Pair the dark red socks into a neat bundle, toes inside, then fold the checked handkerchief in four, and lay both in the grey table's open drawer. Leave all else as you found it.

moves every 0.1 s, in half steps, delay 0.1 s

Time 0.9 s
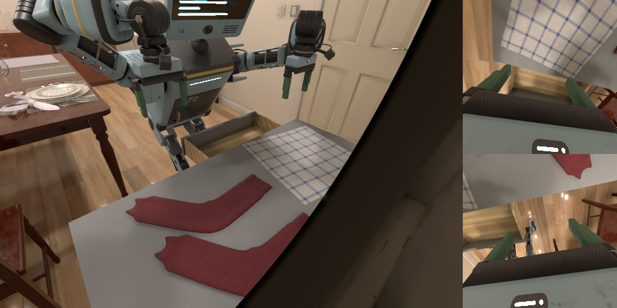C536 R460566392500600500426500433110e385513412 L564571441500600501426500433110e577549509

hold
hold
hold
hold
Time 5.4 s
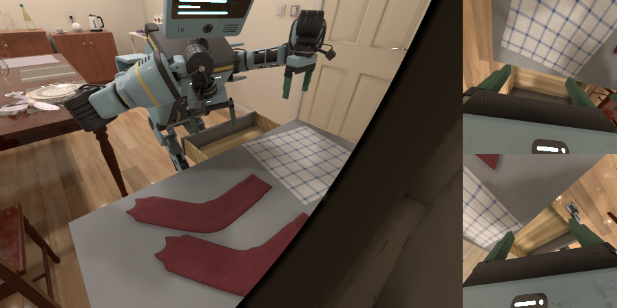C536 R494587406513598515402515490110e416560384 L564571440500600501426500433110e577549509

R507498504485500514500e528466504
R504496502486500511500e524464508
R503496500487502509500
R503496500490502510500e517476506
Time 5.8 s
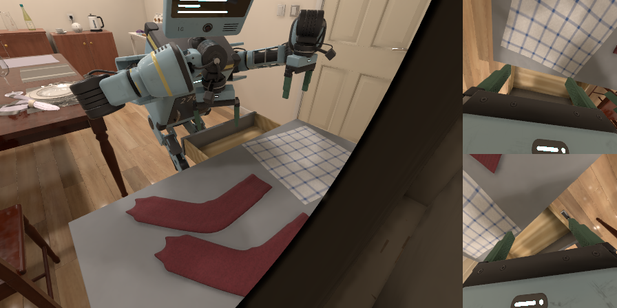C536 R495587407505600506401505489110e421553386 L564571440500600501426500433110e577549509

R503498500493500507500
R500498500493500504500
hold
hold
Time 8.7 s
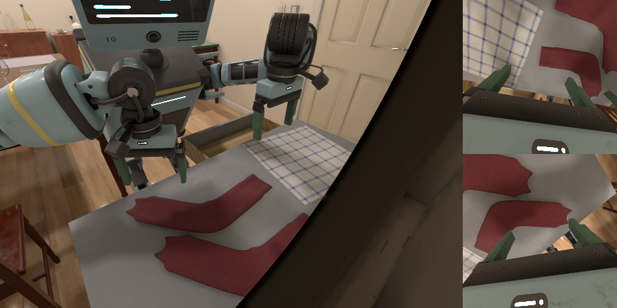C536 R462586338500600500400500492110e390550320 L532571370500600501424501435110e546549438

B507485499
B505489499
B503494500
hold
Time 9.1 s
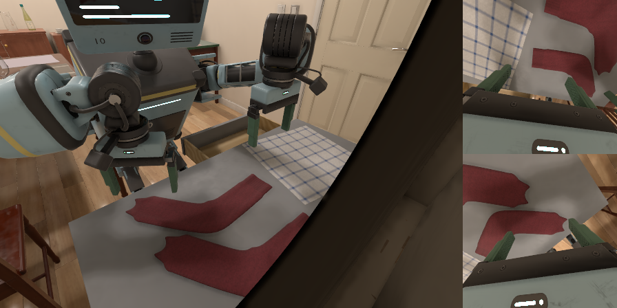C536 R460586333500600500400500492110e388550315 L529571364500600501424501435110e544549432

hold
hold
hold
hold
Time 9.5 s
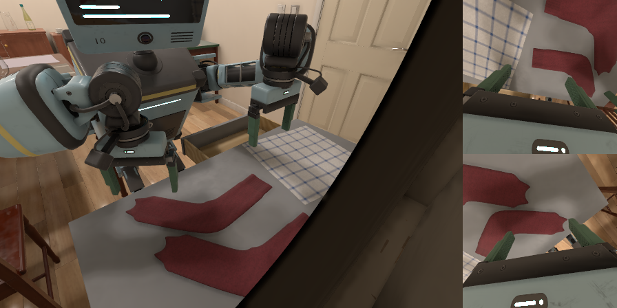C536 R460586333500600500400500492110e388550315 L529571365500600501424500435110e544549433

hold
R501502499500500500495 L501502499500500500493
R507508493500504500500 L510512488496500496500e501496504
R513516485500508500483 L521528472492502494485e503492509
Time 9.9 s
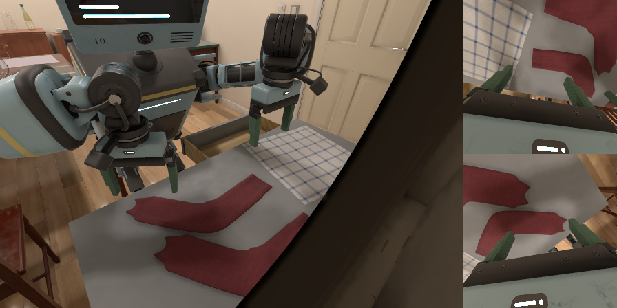C536 R461587332500600500400500494098e388550315 L531573363502600498424501435097e544549433

R521526475500512500500 L535544456488502490500e501492507
R529534467500516500488 L549558441482502484484e500504497
R532540461500520500500 L554564432479502484500e502524493
R532540461500520500488 L553566431476502484482e503532489
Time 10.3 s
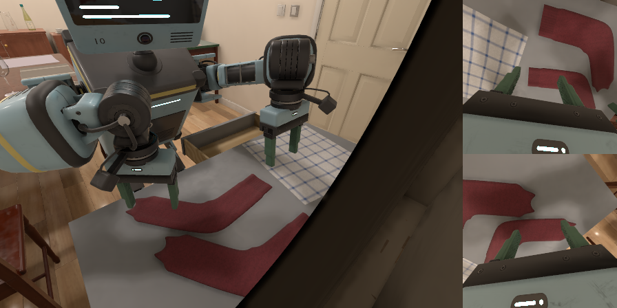C536 R466594326500600500400500505081e392554315 L540584352511599488423500436074e544550432

R532540461499520499500 L555566430478502482500
R534540463499520499488 L555568430478502482483
R534540463500518500500 L553566431478502482500
R532536464500518500495 L550560436479502484492
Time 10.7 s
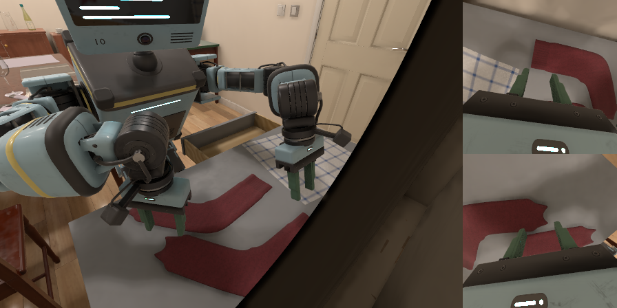C536 R474603317500600500402500520057e398558315 L551599337523593472422500437043e543558428

R524528472499514499500 L540548449482502487500
R516520479497510500500 L527534464486502491500
R507510490 L513516482
hold
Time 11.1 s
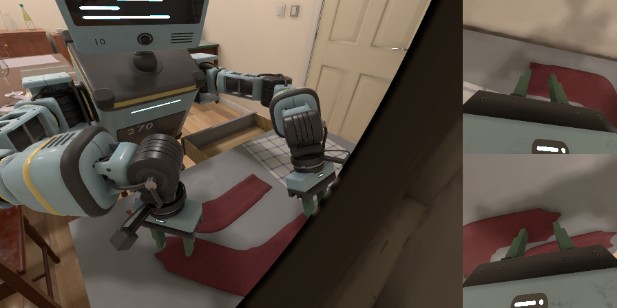C536 R477607312499600500404499528052e402560316 L558606329528589463421500438036e542564426

L499500499499500499500
hold
hold
R501512504501502499500 L500514503503500503500e499498499
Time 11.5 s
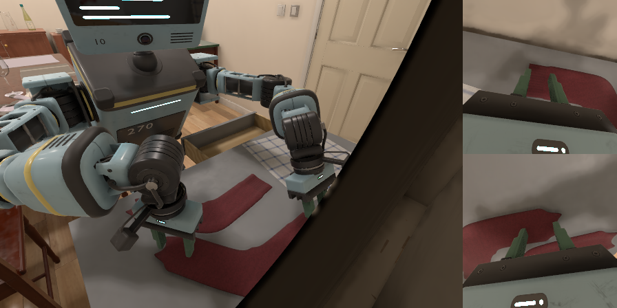C536 R477607313500600500404500528052e402560316 L558607329529588463421500438036e542564426

R501524510 L498530507504500504500
R498532510 L497538506506500503500
R500534508500502500500 L498542504506500503500
R500532506e499510499 L499534501
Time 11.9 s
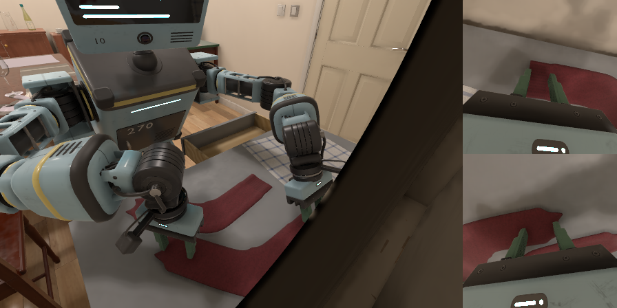C536 R478614315500600500404500530052e401563315 L557615330526591467421500438036e542567425

R500524503e497502500 L499526501
R500514500e497502500
L500516500
hold
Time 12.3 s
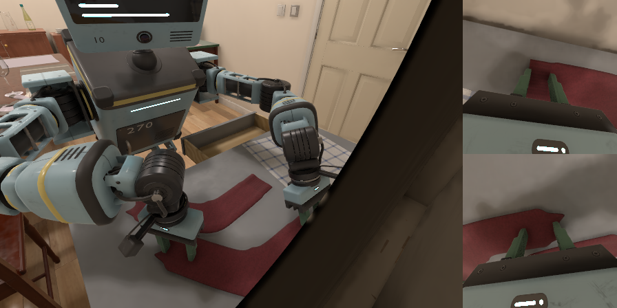C536 R478615315501600500405501530052e401563315 L557615330527590466421500438036e542568426

hold
hold
R504512499501500501490 L499514499503500503490
R509512497501500501490 L494514497503500503490
R510512496501500501490 L493512496501500501492
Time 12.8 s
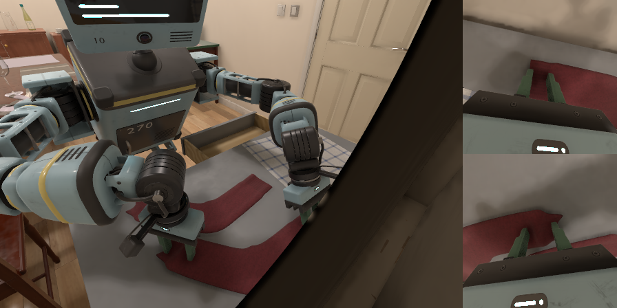C536 R478615315501600500405501530042e402563315 L557615330527590466421500438026e542568425

R510510496500500500490 L492512494501500501490
R511510495500498500490 L493512493501500501492
R511510495500498503490 L495510494501500501492
R513508496500500503490 L495510494
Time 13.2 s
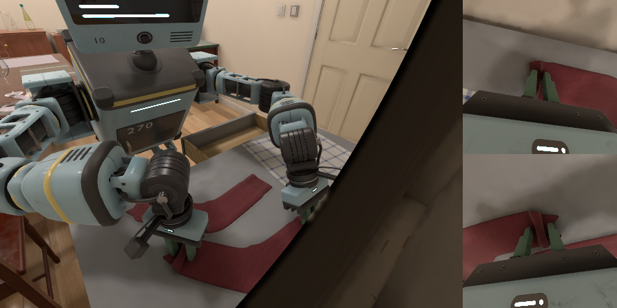C536 R481615314501600500404501529022e404563316 L556615329527590466421500438008e541568424

R511508495500500500490 L495508494
R511506495500500500490 L493508493
R510506496501500501494 L493506493
R507506496500500500495 L496506496500500503495
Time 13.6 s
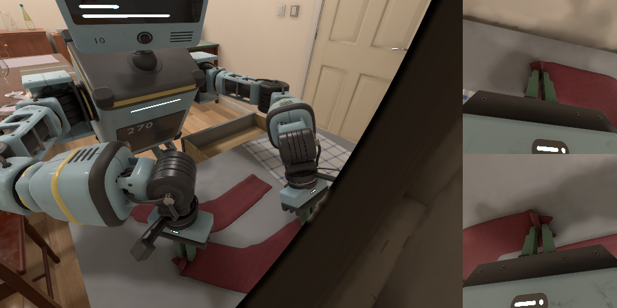C536 R483615313501600500404500529004e406563317 L554615328527590467421500438004e540567423

hold
hold
hold
R497488503 L496488504
R493466507 L490466510503500500500
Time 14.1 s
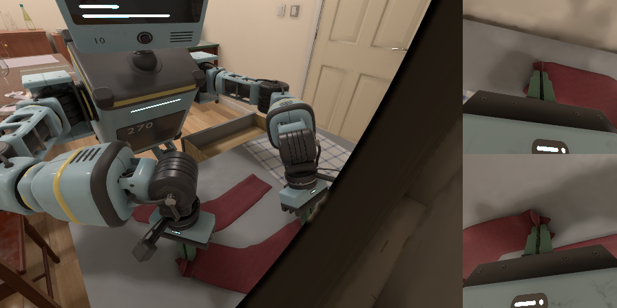C536 R483615313501600500404501529004e406563317 L554615328526591466421500438004e540567423

R485440517500498500500 L484442521504498502500
R475430529 L472430534505496506500e511458517
R462444544500496500500 L460444554508494509500e519462529
R452466556501494501500e462476495 L448466568511494509500e523478533
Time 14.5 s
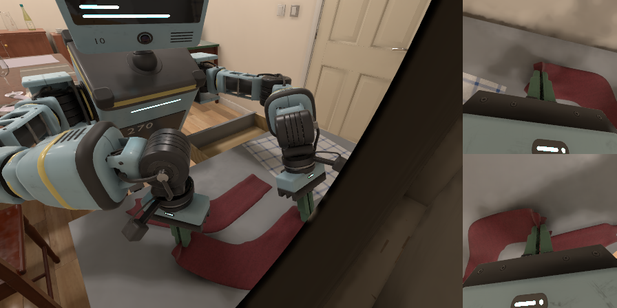C536 R478602320501600500404501527004e401557316 L548602335524593471423499436004e543560428

R447484561501494501500 L441486575514492509500e523490536
R446496562501494501500 L439496579512492510500e523494536
R444502563501494501500 L439504579514492512500e520496533
R447504563500494500500 L441506577514492512500e517498530
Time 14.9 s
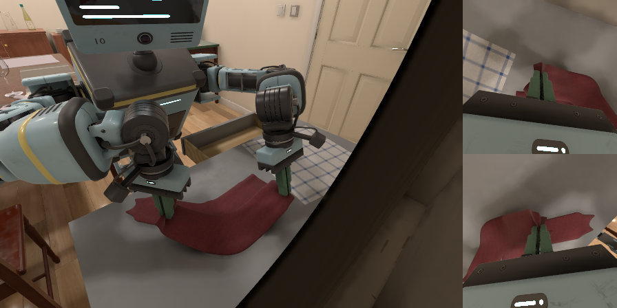C536 R467599331501600500403501524004e392555314 L537600350519596479426500432004e548558436

R452518556 L446520568512494510500e515508525
R459532547501496501500 L454534557510494510500e515516525
R474542530 L469544537507496507500
R485542517 L485542519
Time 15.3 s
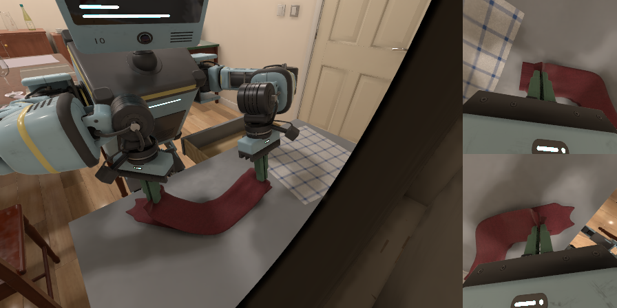C536 R457605343501600499402501520004e387557313 L525606364513598487430500429004e551561440

R496526507 L496528507
R500508503
R500500500
hold
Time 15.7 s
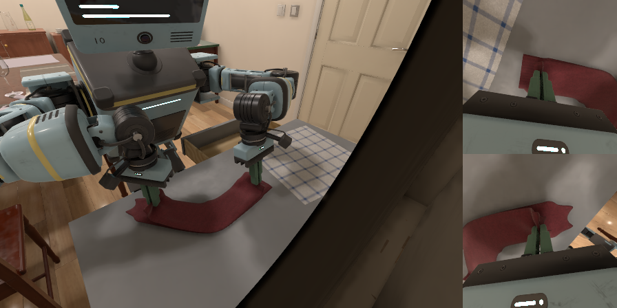C536 R457609344500600500402500520004e387559313 L525609365513598488430500429004e551562441

hold
R500510500 L499510501
R500518500 L497518503501500501500
R500522500 L497522503
R499520501501500499521 L500520503500500500515
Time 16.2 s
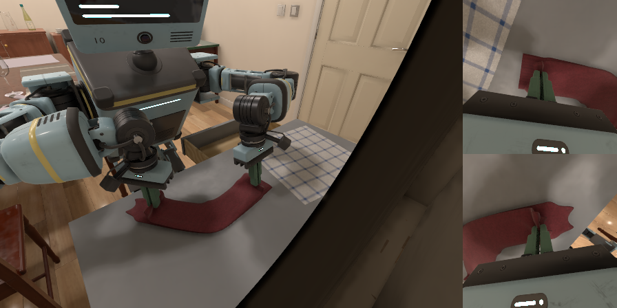C536 R457612344500600500402500520004e387561313 L524612365512599488430500429004e552564441

R491512503 L505512506499500501500
R484502504499500496540 L508502509496502504525
R481498504499500493528 L509498513494502505500
R481498504499500493500 L511498512496500504500
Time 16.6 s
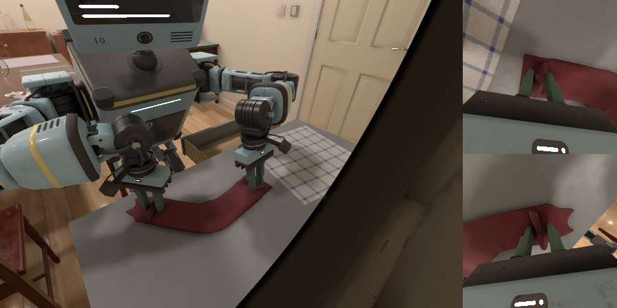C536 R454613345503600500402503520044e382562313 L525614367510598486429497429037e553566445

R489504502 L505504506497500503500
R496510501 L501510501
R500514500 L501514499
R500514500 L501512499
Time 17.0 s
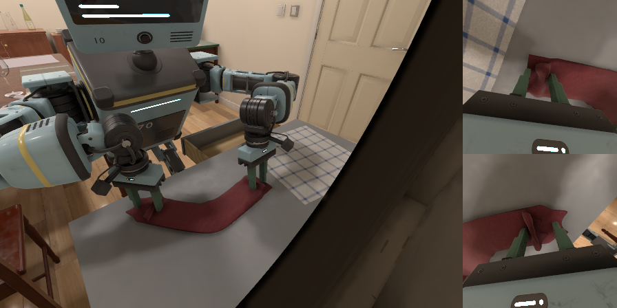C536 R452614345505600499402505520050e380563313 L526615368508598484429495430037e554567447

L500508500
hold
hold
R504508499500500500491 L499508499501500501494
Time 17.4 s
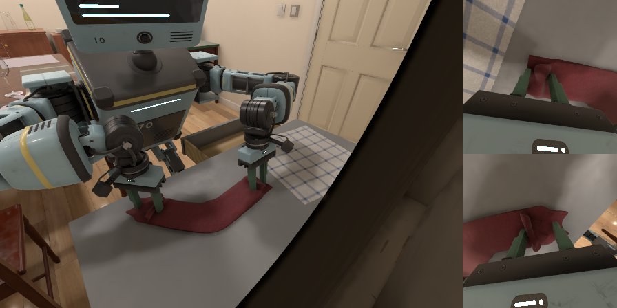C536 R452615345505600499402505520050e381563313 L527616368509598484429495430037e554567446

R507508499501500499483 L496508496501500501488
R509508497 L495508494
R509508497499500499491 L495506494499500501490
R510508496 L495506494
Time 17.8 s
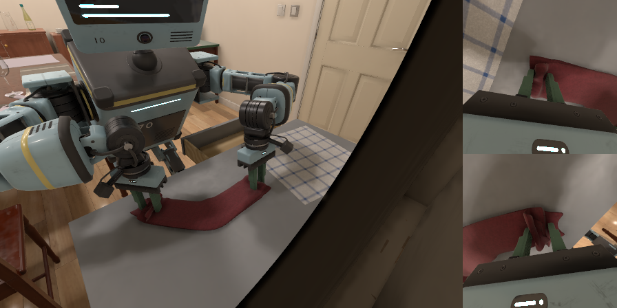C536 R454615345506600499402506520025e381564313 L526616367508598484429494430016e554567445

R510508496500500500491 L496508496499500501495
R510508496 L495508494
R509508497500500500491 L495506494500500500495
R510508496 L495506494
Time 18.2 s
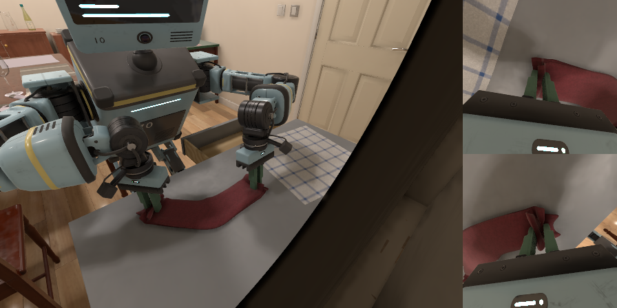C536 R456615344507600499402507520009e383564313 L524616366508598483429494430007e553568445

R509508497 L497508494
R509508497500500500500 L495508494
R509508497 L495506494500502503500
R507508496
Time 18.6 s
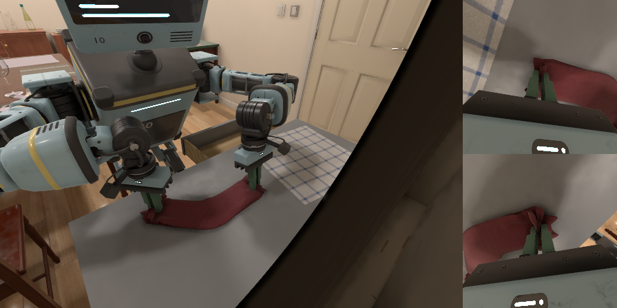C536 R457615344507600499402507520008e384564313 L524616365507598483429493430007e553568444

R504506499 L500506497500500500500
R504494499501500504500 L497494497503500497500
R504482499501498507500 L496480496506498495500e491474481
R506472497500500508500 L496470496507498493500
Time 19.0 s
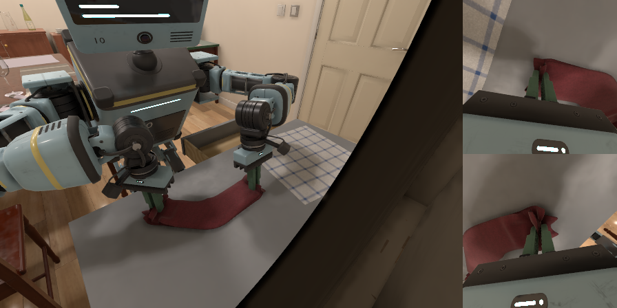C536 R458613344504600500402504520008e386563313 L523614365509598485429496429007e552565442

R504468499503500509500 L497468497506498495500
R503480500503500506500 L499482499503500497500
hold
L500500500
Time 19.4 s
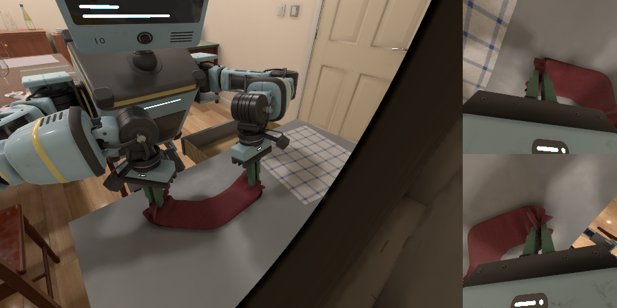C536 R459609344500600501402500520008e389560313 L523610364512599488430500429007e551562440

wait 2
R503492500500498500500 L501502501497500506500
R508480500500494500500 L501504501491502514500
R527466502500488500500e524478505 L503506503487504521500
R545458501499480501500e545472510 L501506504484504524500
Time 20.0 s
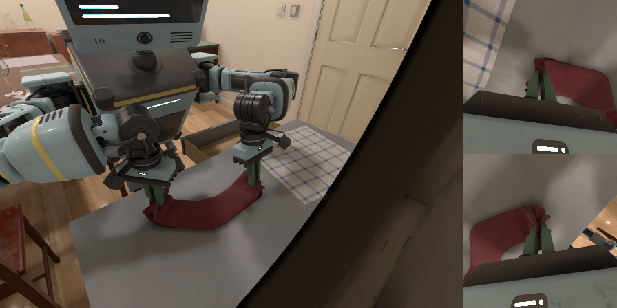C536 R461605344500600501401500515008e391558314 L523610365503598482429489430007e553565444

R562464499499474501500e560476515 L500506503484504524500
R572478501500470500500 L500506503485504522500
R576502500500468500500 L500504503487504521500
R575524501500470500500 L500504503490502518500
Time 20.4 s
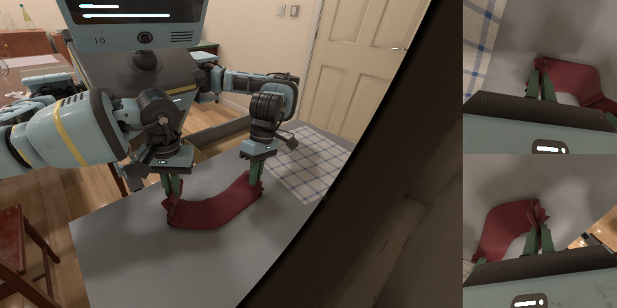C536 R474599344500600501400500497008e406555317 L523611365488595473430472434007e556571453

R565538502500474500500 L501502501493502512500
R552546500499478499500 L500502500496502507500
R535546500499484499500 L500500500498500504500
R523538501500490500520
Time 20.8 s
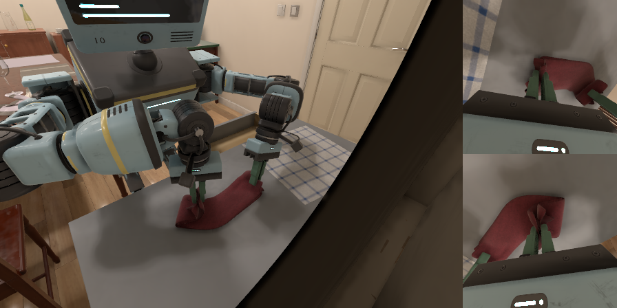C536 R487608344499600500402499478008e416560321 L523612366479593468432463436007e557573456

R517516501
R516496502
R508492503500500497500
hold
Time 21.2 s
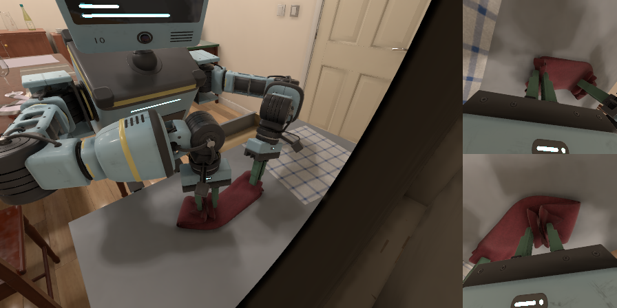C536 R491610344499600501403499475028e418561322 L523612366479592468433463436007e557573456

R500500500
hold
hold
hold
R495478491500496500500 L494484497501502499500
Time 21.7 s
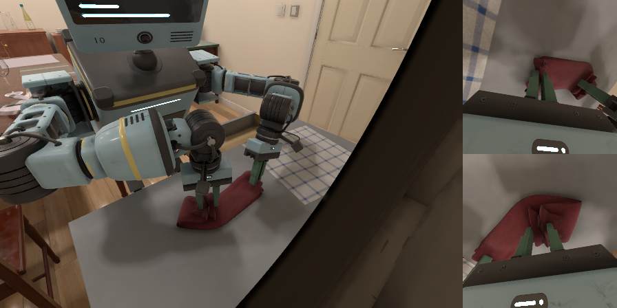C536 R491610344500600501403500475028e418561322 L523612366479592468433463436007e557573456

R485456481500492500500 L489466494500504497500
R470444465500484500500e468466489 L479452487503508494500
R458442452499478501500 L468444481504510493500
R447452437500474503500 L458446473505514490500
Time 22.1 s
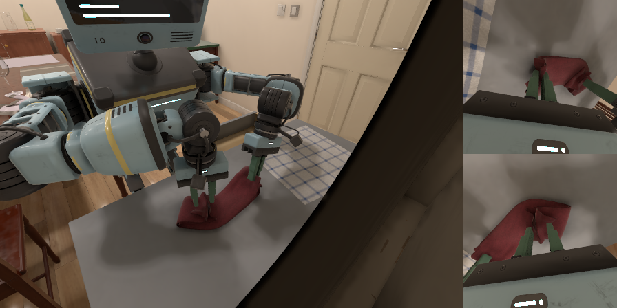C536 R487601339500600500406500466028e412555320 L520604364480594471429466439007e555568449

R440468430501470501500 L451456469505516487500e472456438
R437478427501466501500 L445468464506520486500
R436482426500464500500 L436478461508522485500
R439484429500464500500 L429494457508522482500
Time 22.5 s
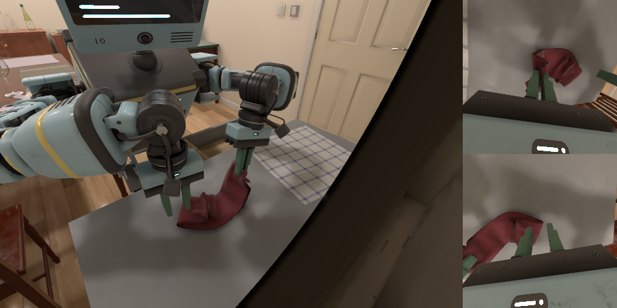C536 R473594324500600501416500445028e397555315 L508595356486596477418475448007e548560434

R441486432500464503500 L426506454506524480500
R447490437500464503500e451498494 L425522455503526480500
R452492443500466500500e455494496 L429538457502524482500
R458492449500470500500 L438546463502520484500
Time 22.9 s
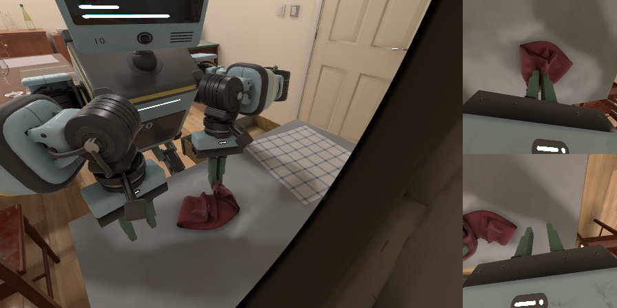C536 R460591308500600501437500423028e386555314 L491599346498599483407492465007e534558418

R463494458500472500500 L446550469500516486500e452506457
R474496469499478501500 L461546476499512490500
R484498480499484501500 L474538484499508493521
R493500490 L480518491500504497500
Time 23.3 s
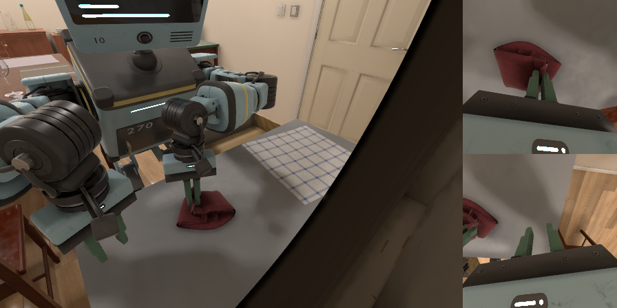C536 R453590301500600500451500413028e381556313 L481609340504599484403500474010e526560410

R497498497500496500500 L485498495
L490494498
R500500500500500500500 L497498500
hold
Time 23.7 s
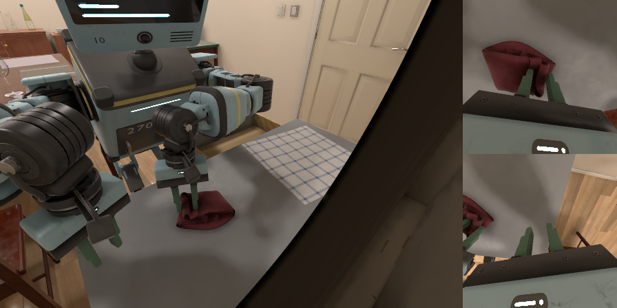C536 R453590300500600500452500412028e381556313 L479608339504599484403500475028e524560409

hold
hold
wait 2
L500478500500510500500
R503500503500498500500 L504452502500520500500
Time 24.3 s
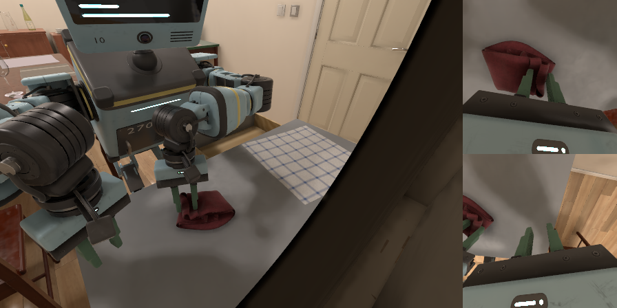C536 R453590300500600500452500412028e381556313 L479607339504599483402500478028e524559409

R514502506500490500500 L528436504500534500500
R527504511499478499500 L556438510501546499500
R542506515499468496500 L589462516501550499500
R552506520499460496505 L608486519503552500506e555504547
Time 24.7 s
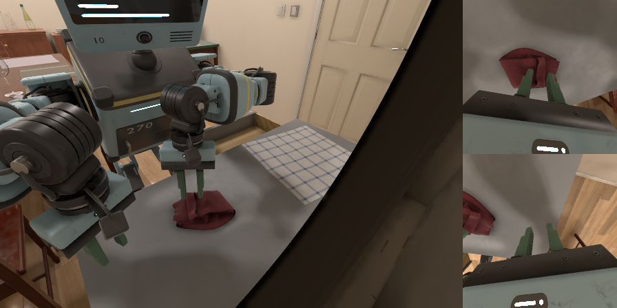C536 R458591302501600500466500406028e385556314 L491595341499599483400500509028e531555415

R553506521499456496500 L618500521503550500500e555506553
R553506521500454494500 L618502521501550499500
R553506521500454494500 L618500521501550499500
R554510523500456494507 L617504522503550497506
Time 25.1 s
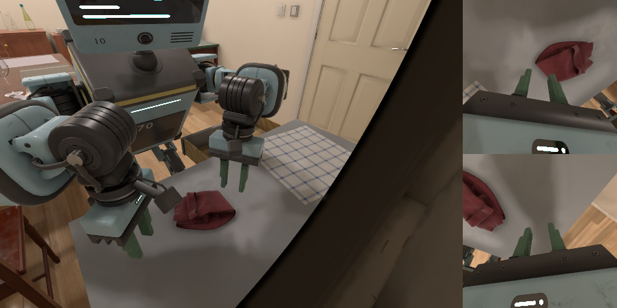C536 R469592307505600500496500400033e394557314 L513595346494599486409500541034e541558426

R554506523500456494500 L618502521503550497500
R554506523500456494500 L618502521502550496500
R552506523502458496500 L617500522500548497500e512496516
R547508521502460496500e538500511 L610502520500546497500e505492509
